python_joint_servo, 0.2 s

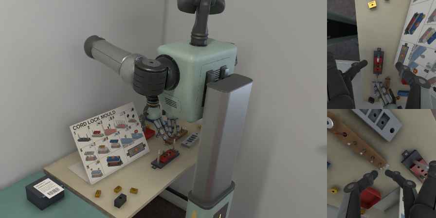R joints 74 56 -116 105 -54 -14 -8, 389 -304 89, -7 5 -100, -80 59 8, 15, tips 0 -17 145, 23 102 129, 0 16 147, -23 102 129. L joints 95 -1 -114 125 -67 -9 39, 284 -19 233, 0 0 -100, 99 11 0, 66, tips 0 43 145, 23 -102 129, 0 -41 147, -23 -98 133. Torso joints 923. Base. Camera -629 968 1018, 58 -68 -44, -73 -68 8
right.servo_j([1.287, 0.971, -2.017, 1.832, -0.951, -0.241, -0.143])
right.gripper.move(0.015)
right.move_thumb(0.000, -0.017, 0.145)
right.move_index(0.023, 0.102, 0.129)
right.move_middle(0.000, 0.016, 0.147)
right.move_ring(-0.023, 0.102, 0.129)
left.servo_j([1.663, -0.012, -1.991, 2.174, -1.164, -0.161, 0.678])
left.gripper.move(0.066)
left.move_thumb(0.000, 0.043, 0.145)
left.move_index(0.023, -0.102, 0.129)
left.move_middle(0.000, -0.041, 0.147)
left.move_ring(-0.023, -0.098, 0.133)
torso.move(0.923)
base.move(0.000, 0.000, 0.000)

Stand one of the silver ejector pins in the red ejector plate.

right.servo_j([1.247, 0.947, -2.022, 1.783, -0.911, -0.246, -0.170])
right.gripper.move(0.014)
right.move_thumb(0.000, -0.017, 0.144)
right.move_index(0.023, 0.102, 0.130)
right.move_middle(0.000, 0.015, 0.147)
right.move_ring(-0.023, 0.102, 0.130)
left.gripper.move(0.067)
left.move_thumb(0.000, 0.044, 0.145)
left.move_ring(-0.023, -0.102, 0.129)
